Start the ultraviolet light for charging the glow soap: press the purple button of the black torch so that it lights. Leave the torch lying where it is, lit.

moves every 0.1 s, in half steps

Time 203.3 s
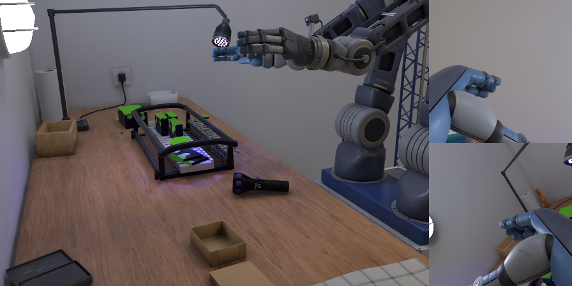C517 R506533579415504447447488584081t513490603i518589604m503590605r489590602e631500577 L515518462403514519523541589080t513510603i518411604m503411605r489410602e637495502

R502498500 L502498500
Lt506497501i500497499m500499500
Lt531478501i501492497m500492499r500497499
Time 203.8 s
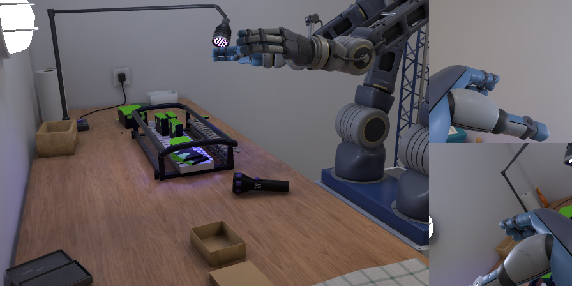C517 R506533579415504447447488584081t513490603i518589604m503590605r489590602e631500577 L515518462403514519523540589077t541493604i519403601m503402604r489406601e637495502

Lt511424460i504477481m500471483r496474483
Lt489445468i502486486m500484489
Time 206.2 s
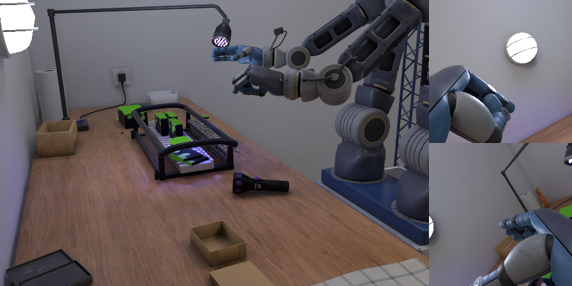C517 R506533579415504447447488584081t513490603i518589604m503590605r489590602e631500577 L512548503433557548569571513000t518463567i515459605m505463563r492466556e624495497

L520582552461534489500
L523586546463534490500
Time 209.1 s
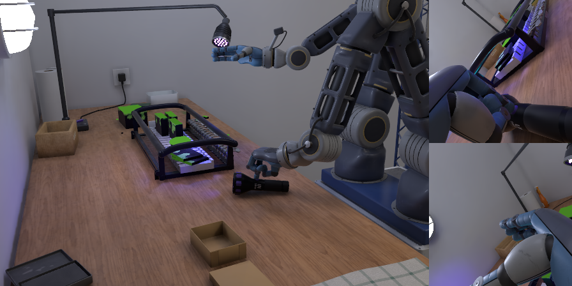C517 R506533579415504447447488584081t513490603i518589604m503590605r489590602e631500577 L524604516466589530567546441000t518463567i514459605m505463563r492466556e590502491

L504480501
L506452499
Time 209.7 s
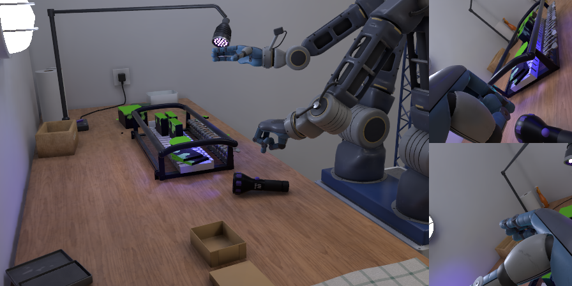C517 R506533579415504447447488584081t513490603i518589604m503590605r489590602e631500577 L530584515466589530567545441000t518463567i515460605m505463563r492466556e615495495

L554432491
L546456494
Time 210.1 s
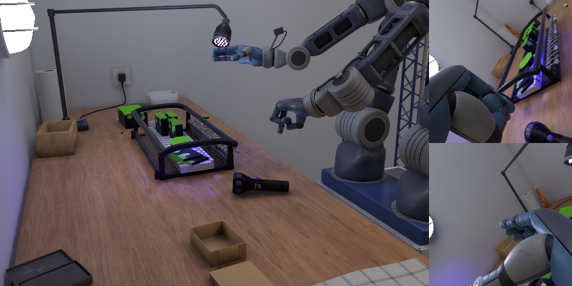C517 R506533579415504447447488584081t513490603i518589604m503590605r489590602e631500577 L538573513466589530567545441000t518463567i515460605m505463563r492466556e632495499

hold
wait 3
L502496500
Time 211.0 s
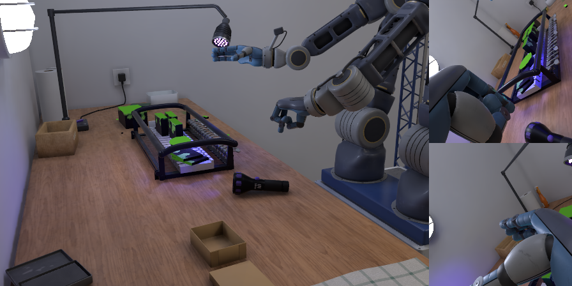C517 R506533579415504447447488584081t513490603i518589604m503590605r489590602e631500577 L539573513466589530567545441000t518463567i515460605m505463563r492466556e632495499

hold
hold
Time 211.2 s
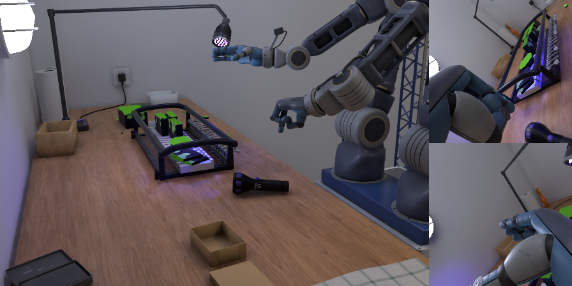C517 R506533579415504447447488584081t513490603i518589604m503590605r489590602e631500577 L539573513466589530567545441000t518463567i515460605m505463563r492466556e632495499

hold
hold
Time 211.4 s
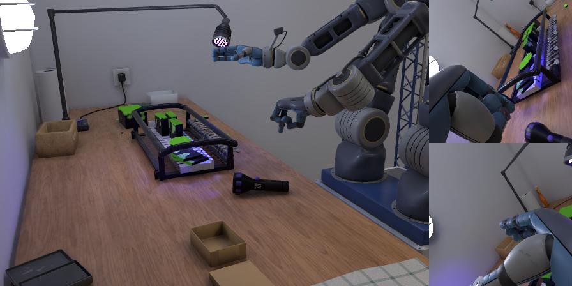C517 R506533579415504447447488584081t513490603i518589604m503590605r489590602e631500577 L539573513466589530567545441000t518463567i515460605m505463563r492466556e632495499

done
